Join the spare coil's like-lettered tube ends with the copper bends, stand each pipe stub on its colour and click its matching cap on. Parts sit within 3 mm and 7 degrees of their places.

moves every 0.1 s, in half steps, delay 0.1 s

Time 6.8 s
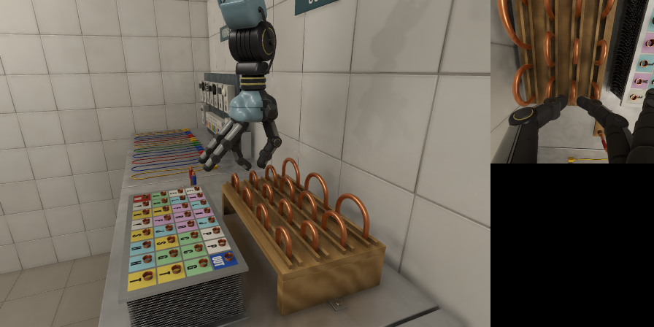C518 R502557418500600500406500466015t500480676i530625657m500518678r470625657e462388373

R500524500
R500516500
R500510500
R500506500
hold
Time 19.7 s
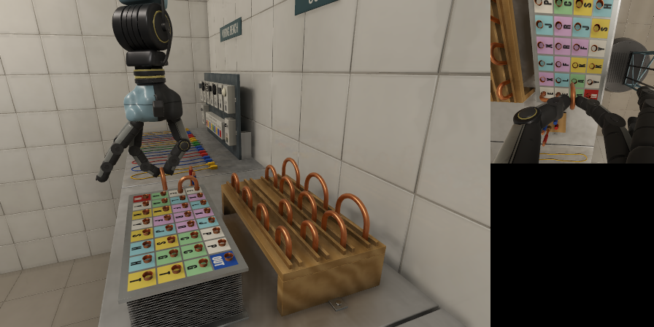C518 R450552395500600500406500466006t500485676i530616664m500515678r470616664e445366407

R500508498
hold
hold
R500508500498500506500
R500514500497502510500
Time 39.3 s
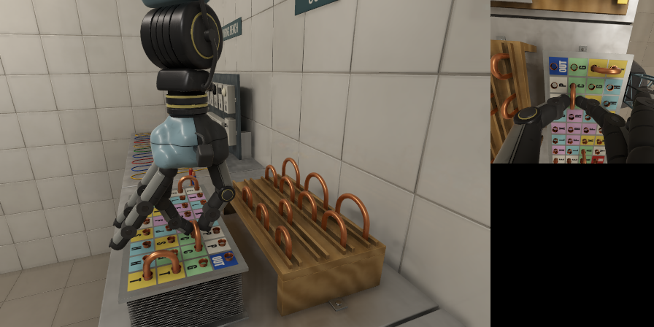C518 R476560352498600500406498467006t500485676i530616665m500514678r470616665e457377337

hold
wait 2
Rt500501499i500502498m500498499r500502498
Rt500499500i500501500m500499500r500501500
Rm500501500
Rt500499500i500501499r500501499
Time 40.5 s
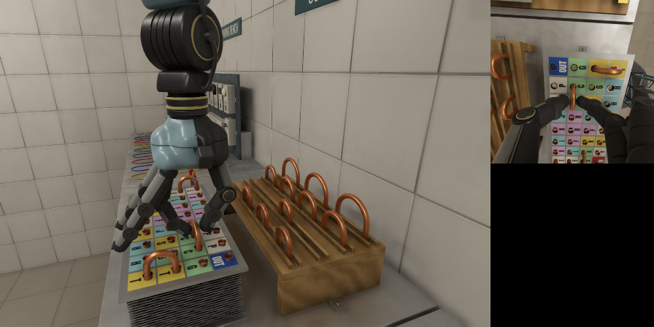C518 R476560352498600500406498467013t500482676i530613667m500518678r470613667e458377337

Ri500506496r500506496
R500488500i500505495r500505495
R500470500i500506495r500506494
R502454506i500507494m500499500r500507494
R507448518
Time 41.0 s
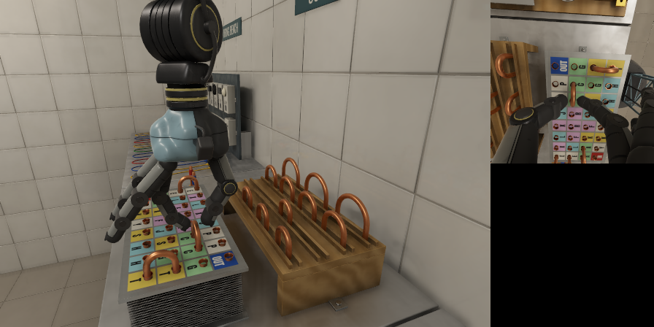C518 R477555352499600500406499467016t500480676i530623658m500519679r470622658e456373336

R521458541498500502500
R536474566498500504500
R546492585498500506500i500502498
R548504593498500506500
R550512595498500506500
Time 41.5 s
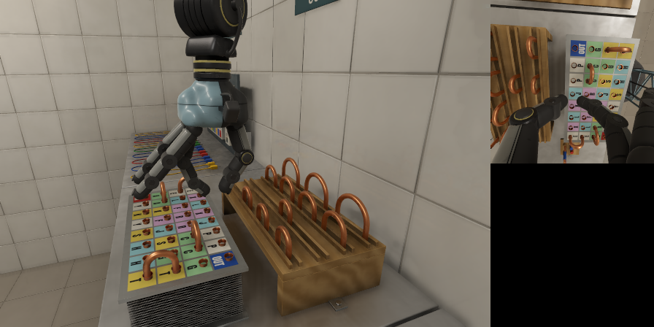C518 R484548368495600498406495467015t500480676i530623659m500518678r470625657e455371336

R550516595498500506500
R548516587498500506500
R541514576
R528516554
R516520531500498500500
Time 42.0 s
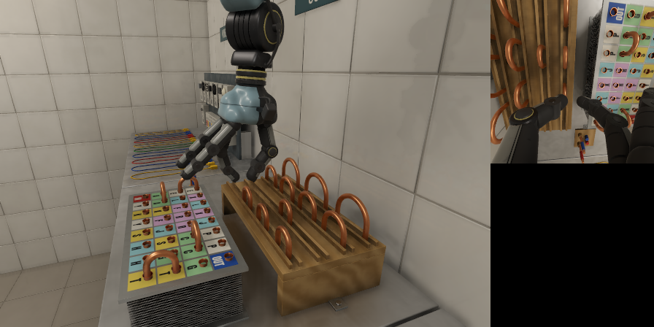C518 R497553391490599497406489467015t500480676i530623659m500518678r470625657e461386348

R507518514
hold
hold
hold
hold
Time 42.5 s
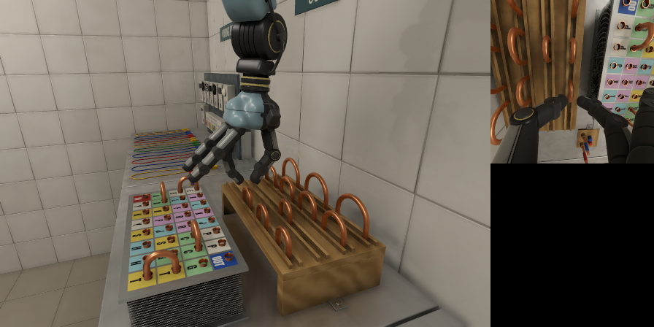C518 R498555393490599496406489466015t500480676i530623659m500518678r470625657e462389349

R502512498500502500500
R502524500
R500528500
R498524500
R498518500
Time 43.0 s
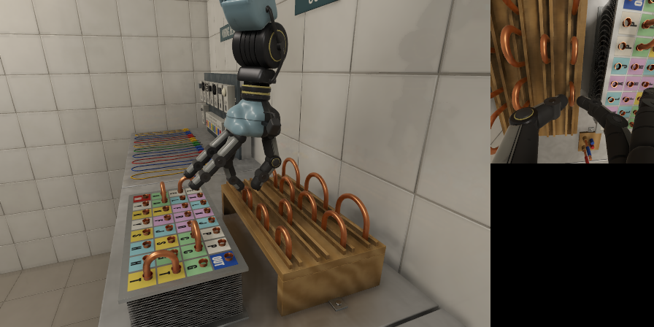C518 R498561393490599497406489467015t500480676i530623659m500518678r470625657e463393350

R500510500
hold
R500502500
Rt500503500i500502498m500497500
Rt500506500m500494500
hold
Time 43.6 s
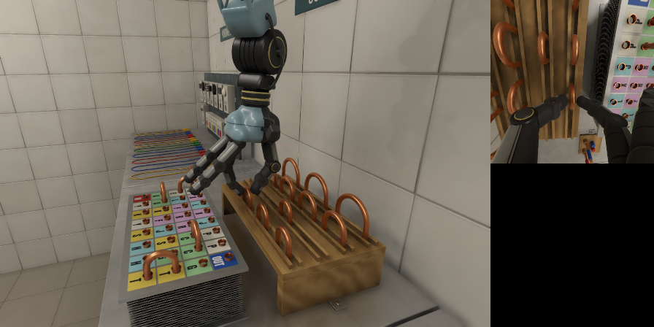C518 R498562393490599497406489467013t500481676i530622659m500517679r470625657e463395350

Rt500506500m500494500
Rt500502499m500497499
Rt500502499i500501499m500495498r500497503
R500498498i500499500r500495504
R500484498i500499501m500496498
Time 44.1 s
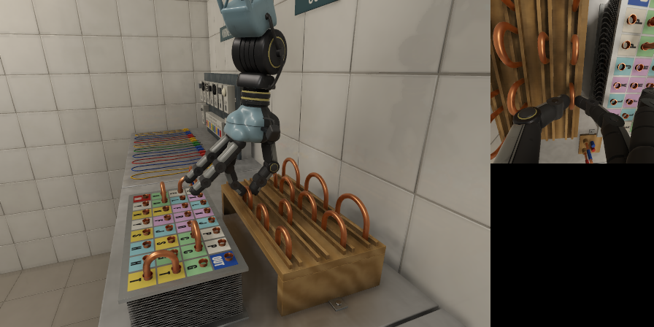C518 R498562393490599497406489467006t500484676i530621660m500513679r470624658e463395350

R496468496
R481464487i500502499r500496503
R464470472
R445476455
R430480444500500500500i500498501r500498502
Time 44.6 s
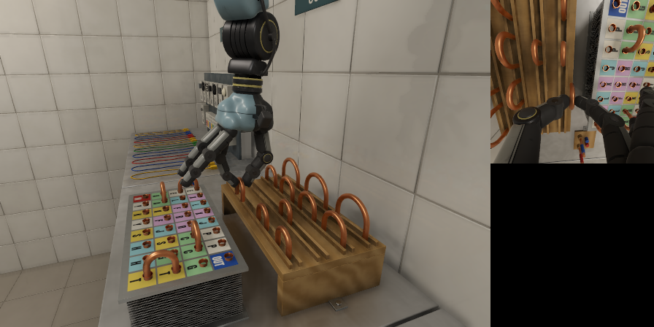C518 R493555389490599497406490467006t500484676i530619662m500513678r470617663e462387348

R422484441i500497502
R422488439500498500500
R430492444
R443496456500500500500i500498501m500497499
R464506472
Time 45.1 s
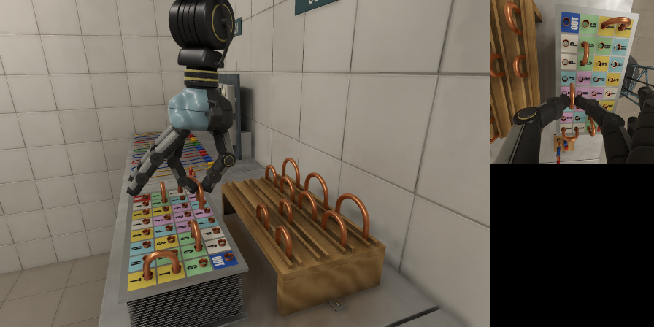C518 R473551373491600497406491466006t500484676i530617663m500513678r470616664e457373345

R481516487
R494512496
R498504498
hold
hold
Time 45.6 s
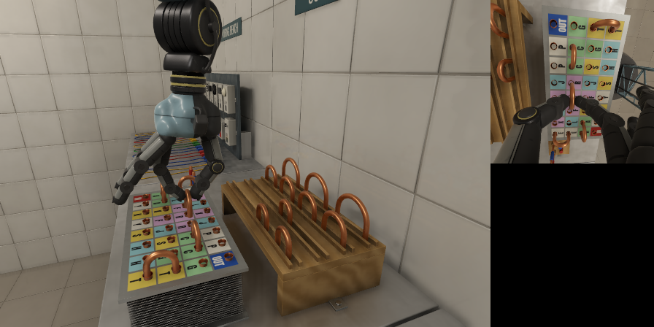C518 R469554370491600497406491467006t500484676i530615664m500513678r470616664e457373347

R500508500502500496500
R498514502503502492500
R496512502503502492500
R498508502
R500510500
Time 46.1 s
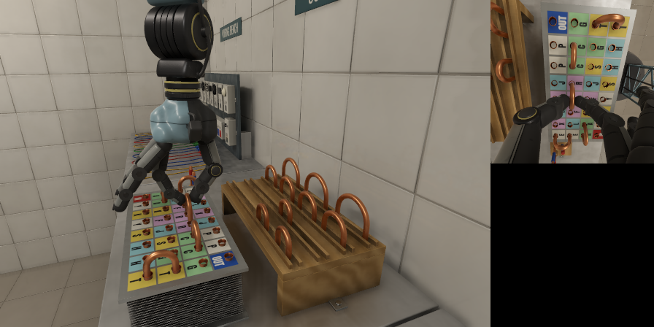C518 R469556371496600499406496467006t500484676i530615664m500513678r470616664e458373354

R500514498
R500514500
R500512502
R500508500
hold
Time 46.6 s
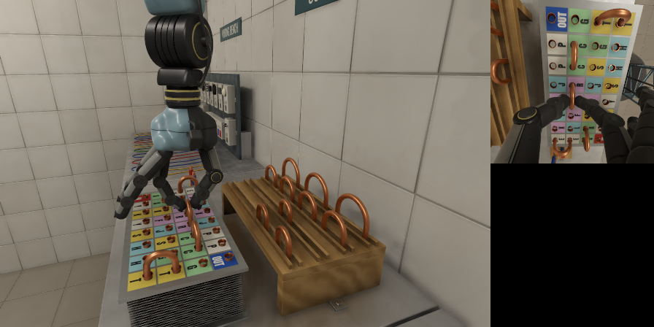C518 R469559371496600499406496468006t500484676i530615664m500513678r470616664e459376357

hold
hold
Rm500498499
Rt500501500m500499500
Rt500499500m500501500
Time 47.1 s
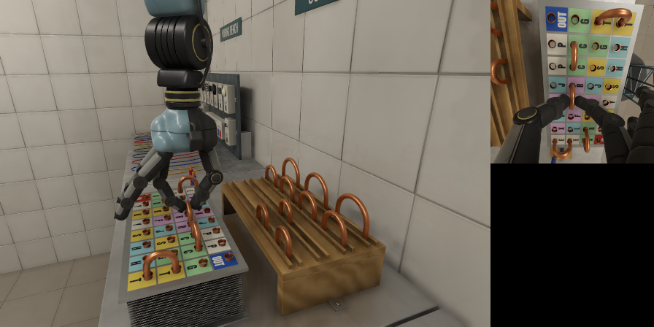C518 R469560371496600499406496467006t500484676i530615664m500514678r470616664e459376357

hold
Rt500499500m500501500
Rt500498500m500501500
Rt500496500m500503500
Rt500496500i500503498m500504500r500503498
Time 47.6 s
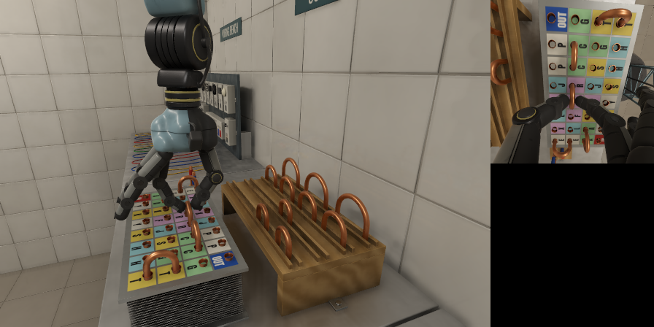C518 R469560371496600499406496467010t500482677i530615664m500515679r470616664e459376357

Ri500506496r500506495
Rt500499499i500507495m500502499r500506494
Ri500506495r500505495
Ri500504497r500504496
R500498500
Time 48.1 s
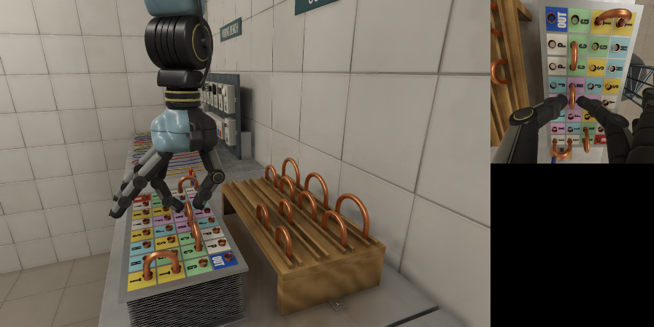C518 R469560371496600499406496467016t500479676i530623658m500519678r470623658e459376357

R500478500i500501499r500502499
R502458500
R514448501i500500499
R532454500500500502500i500504496
R564472502498500504500i500505496e493506418
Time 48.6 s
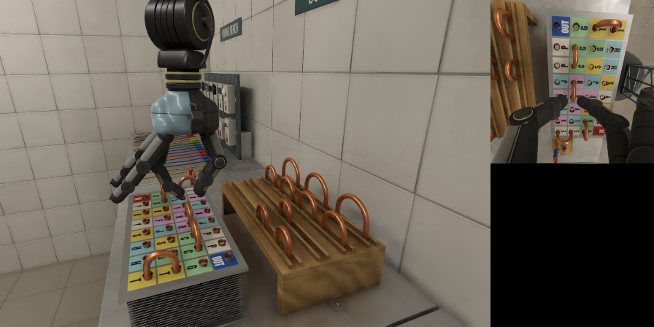C518 R471551371496600499406496467016t500479676i530620661m500519678r470625657e457370352

R590492500498498506500e503538424
R604508503498498506500e512562437
R609514505498500504500i500501499
R596518504498500504500
R578520503
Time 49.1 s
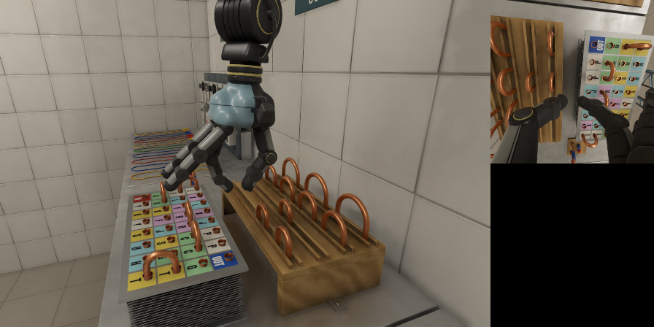C518 R496550372491599497406490467016t500479676i530625657m500519678r470625657e458380335

R550522503
R524522502
R508516501
hold
hold
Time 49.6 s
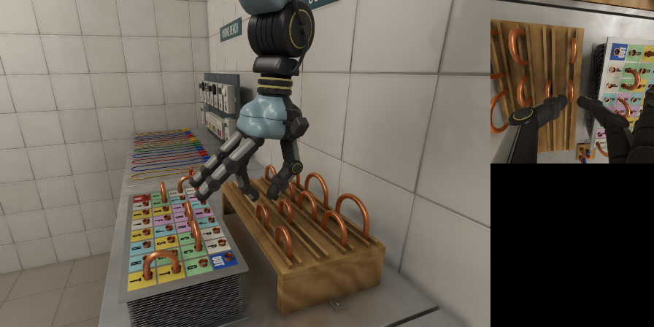C518 R506555372490599496406489466016t500479676i530625657m500519678r470625657e460391334

hold
R500510498
R500522498
R500528498
R502524500500500500500
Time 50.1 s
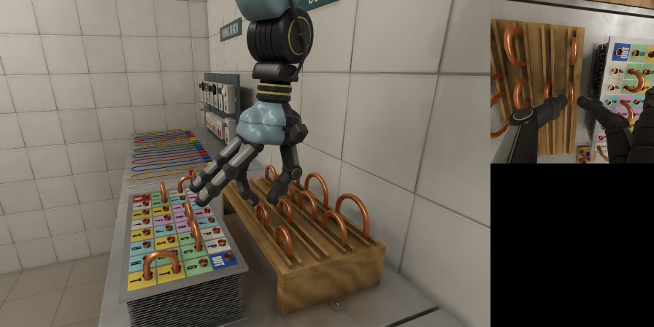C518 R505559372490599496406490466016t500479676i530625657m500519678r470625657e461393334

R500518500
R498512502
hold
R502500500
Rt500501500m500499500
R500500500t500505500m500496500
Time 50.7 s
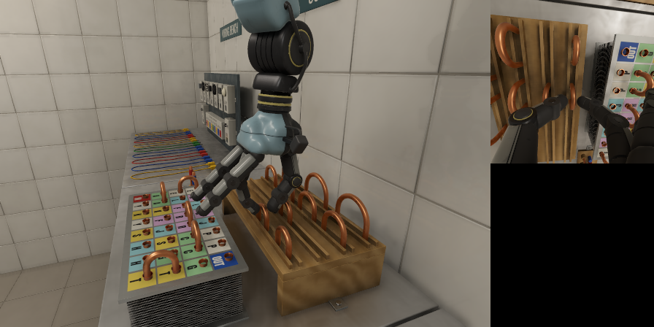C518 R506562372490599496406490466016t500479676i530625657m500519678r470625657e462397335

hold
Rm500496500
Rt500505500m500496500
Rm500496500
Rt500501499m500498499
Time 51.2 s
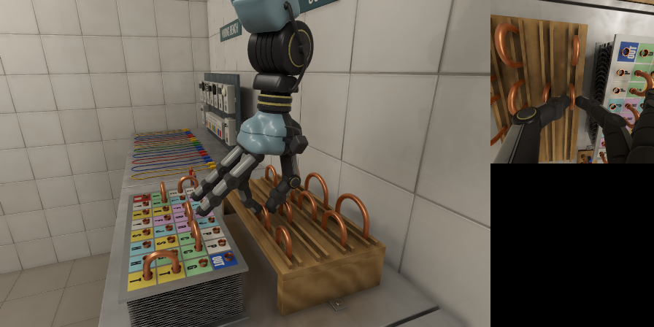C518 R506562372490599496406490466007t500485676i530625657m500515678r470625657e462397335

Ri500497503m500497498r500498502
R500496500t500500499i500496504r500497503
R498480498t500502499m500497499r500496503
R494464496r500497503
R477454489
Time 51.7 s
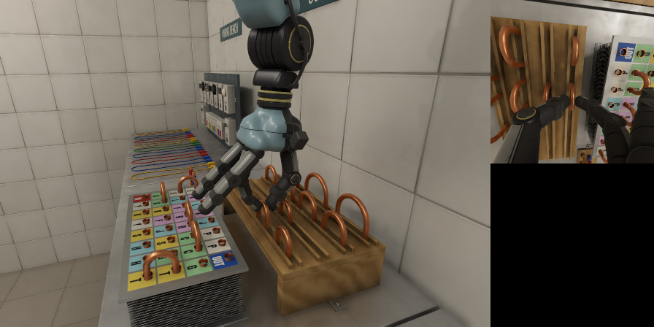C518 R506559372490599496406490466007t500484675i530620661m500514678r470621660e461395335

R458452477i500499500r500496503
R436456464r500497502
R421462457
R413470452r500498501
R413476452
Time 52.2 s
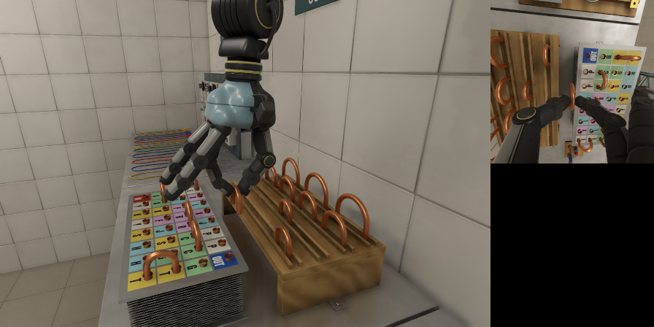C518 R491548363491600496406490466007t500484675i530614666m500514678r470617663e456378330

R411480452
R411484452
R411494452
R415506453
R429524462
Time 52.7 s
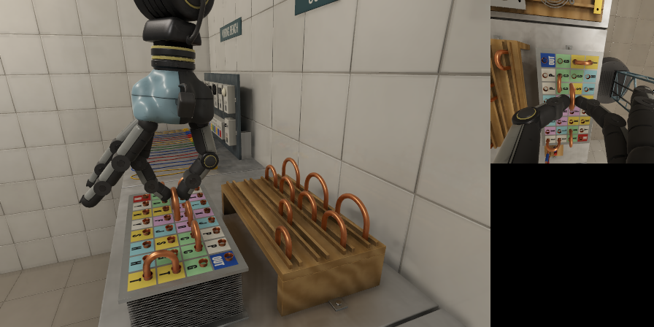C518 R467544350491600497406490467007t500484675i530613666m500514678r470615664e451365329

R450536473
R473540486
R492536495
R498522498
hold
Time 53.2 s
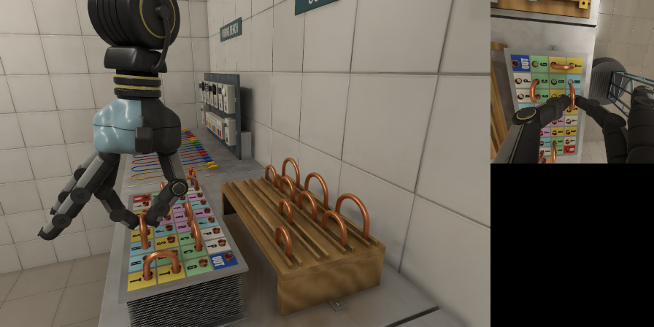C518 R457553345490599497406490466007t500484675i530613666m500514678r470615664e454369336

hold
hold
R500506502500500498500
R500512502
R498516504
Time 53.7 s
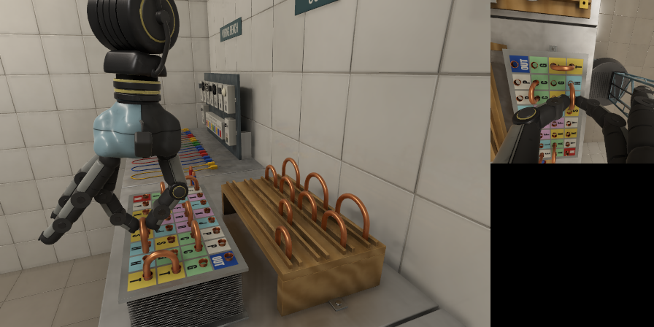C518 R457554345491600497406490466007t500484675i530613666m500514678r470615664e455370338

R500514500
R500514498
R500514500
R500514502
R500512500
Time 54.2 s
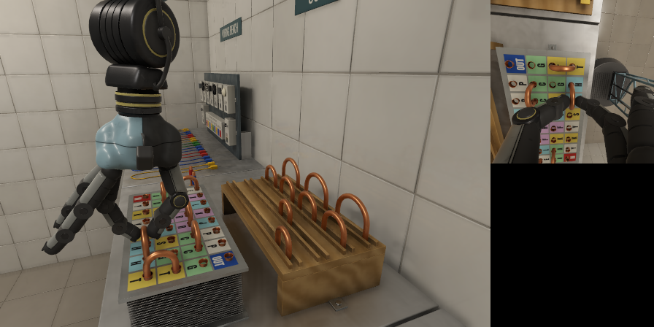C518 R457559345491600496406490467007t500484675i530613666m500514678r470615664e457373342

R500508498
R500504500
hold
hold
hold
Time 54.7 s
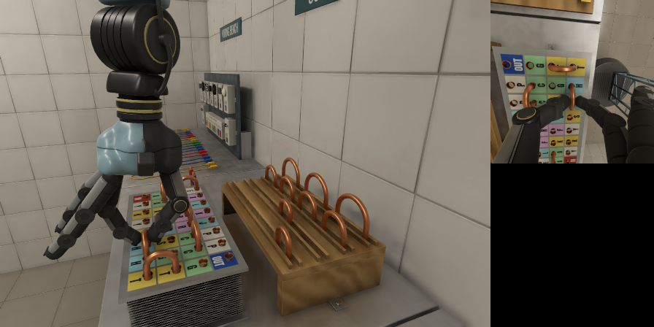C518 R457560345491600496406490467006t500484675i530613666m500514678r470615664e458375343

Rt500501500i500503498m500499500
Rt500499500i500501500m500499500
Rm500501500
Rt500499500
Rt500499500m500502500
Rt500498500
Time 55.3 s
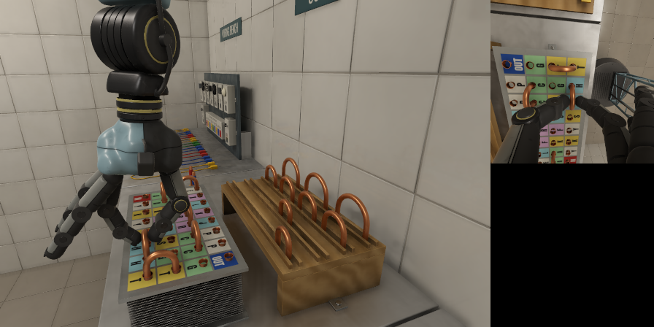C518 R457560345491600496406490467008t500483675i530614666m500515678r470615664e458375344

Rt500497500m500502500
Rt500497500i500506496m500502500r500505497
Ri500508494r500507495
Ri500509493r500507495
R500488500t500499500i500506495m500501500r500504497
R500468500r500503497
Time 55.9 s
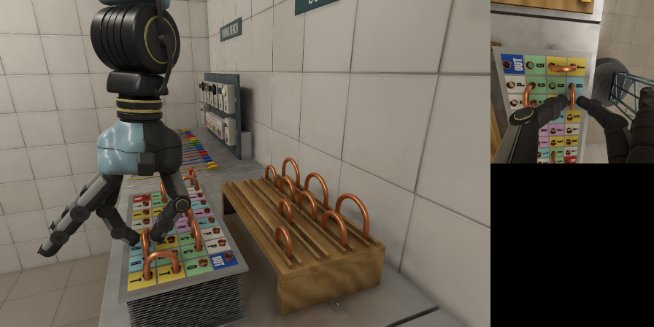C518 R457560345491600496406490467014t500480676i530621661m500518678r470622660e458375344

R508452499i500502498
R518442499r500502498
R540448503500500504500r500504496
R571464507498502506500i500503497
R593484508499502508500
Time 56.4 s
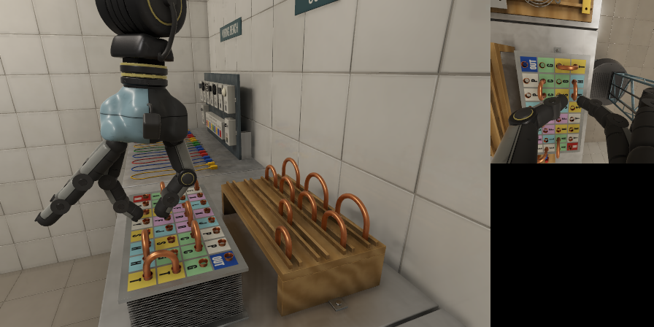C518 R462548346491599496406490466015t500480676i530622659m500518678r470622660e452366330

R603500511499500510500
R607510513499500510500
R607516511497500508500
R605520511497500508500
R605522513497500508500
